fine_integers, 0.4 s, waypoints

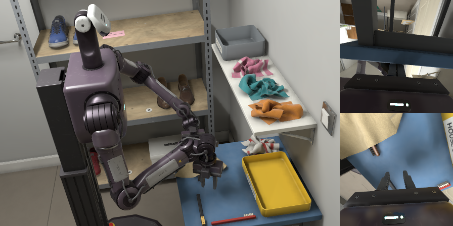R 426 -188 51, 1 0 -100, 90 -44 1, 37. L 419 77 18, -2 -100 0, 100 -2 -1, 2. Base. Camera 240 -1318 1207, 4 82 -57, 99 -12 -9
42617,-18834,5140,26629,16612,128,3719,41890,7677,1832,12230,12097,-12310,180,0,0,0

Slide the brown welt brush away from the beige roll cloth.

40815,-14166,5145,24256,19875,86,4019,41887,7672,1830,12228,12096,-12311,344,1,-6,3
